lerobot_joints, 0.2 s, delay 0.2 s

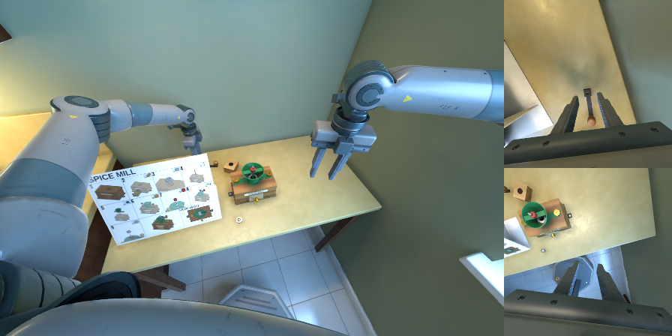R joints 102 37 -92 123 -80 89 -94, 488 -139 321, 0 0 -100, 0 -100 0, 44. L joints 88 40 -118 65 -78 63 -57, 714 406 70, 0 0 -100, 98 19 0, 45. Torso joints 812. Base. Camera 134 14 714, 65 11 -75, 17 -99 0
{"right_j1.pos": 102.2, "right_j2.pos": 37.4, "right_j3.pos": -92.4, "right_j4.pos": 123.2, "right_j5.pos": -79.6, "right_j6.pos": 88.7, "right_j7.pos": -94.4, "right_grip.pos": 34, "left_j1.pos": 87.8, "left_j2.pos": 39.8, "left_j3.pos": -117.9, "left_j4.pos": 64.6, "left_j5.pos": -78.2, "left_j6.pos": 62.7, "left_j7.pos": -56.7, "left_grip.pos": 36, "t1.pos": 812.0, "forward.pos": 0.0, "left.pos": 0.0, "turn_left.pos": 0.0}

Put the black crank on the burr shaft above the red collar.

{"right_j1.pos": 102.2, "right_j2.pos": 37.4, "right_j3.pos": -92.4, "right_j4.pos": 123.2, "right_j5.pos": -79.6, "right_j6.pos": 88.7, "right_j7.pos": -94.4, "right_grip.pos": 34, "left_j1.pos": 83.6, "left_j2.pos": 38.3, "left_j3.pos": -117.4, "left_j4.pos": 61.1, "left_j5.pos": -78.5, "left_j6.pos": 59.9, "left_j7.pos": -58.1, "left_grip.pos": 36, "t1.pos": 812.0, "forward.pos": 0.0, "left.pos": 0.0, "turn_left.pos": 0.0}
